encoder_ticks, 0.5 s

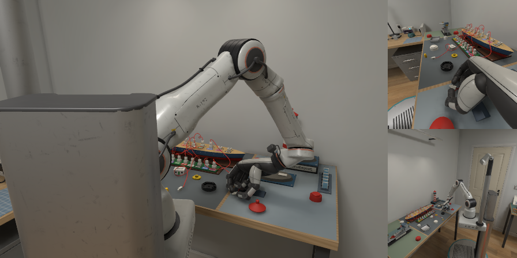R joints 52 49 95 -114 -91 107, 411 -230 2, -36 49 -79, 80 60 0, 6, tips 25 47 155, 25 87 157, 9 62 105, -14 57 94, -30 56 85. Torso joints 554. Base. Camera -491 -192 534, 95 11 -29, 11 -99 -2
2643,2608,3125,752,1008,3268,6,25,47,155,25,87,157,9,62,105,-14,57,94,-30,56,85,554,0,0,2048

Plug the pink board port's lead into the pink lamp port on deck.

2655,2602,3146,764,1039,3268,5,25,47,154,25,86,156,9,62,105,-15,57,94,-30,56,84,554,0,0,2048
